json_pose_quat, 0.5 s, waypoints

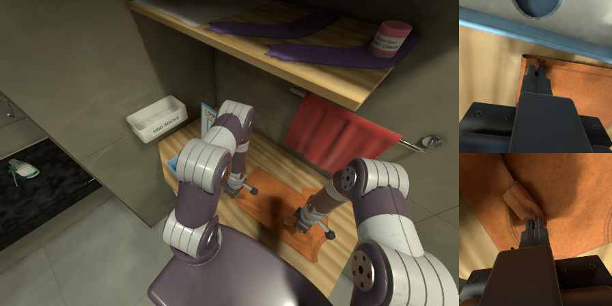R 372 -61 881, 0 0 -100, 99 -12 0, 3. L 336 244 875, 1 0 -100, 99 -11 1, 4. Base. Head 35 52. Camera 5 44 1700, 50 35 -79, 57 -82 0
{"right": {"position": [0.372, -0.061, 0.881], "rotation": [0.001, -0.748, -0.664, 0.002], "gripper": 0.003}, "left": {"position": [0.336, 0.244, 0.875], "rotation": [0.002, 0.743, 0.669, 0.002], "gripper": 0.004}, "base": [0.000, 0.000, 0.000], "head": [0.610, 0.909]}

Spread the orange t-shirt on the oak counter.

{"right": {"position": [0.364, -0.062, 0.876], "rotation": [0.001, -0.748, -0.664, 0.003], "gripper": 0.002}, "left": {"position": [0.331, 0.245, 0.873], "rotation": [0.001, 0.744, 0.669, 0.002], "gripper": 0.002}}
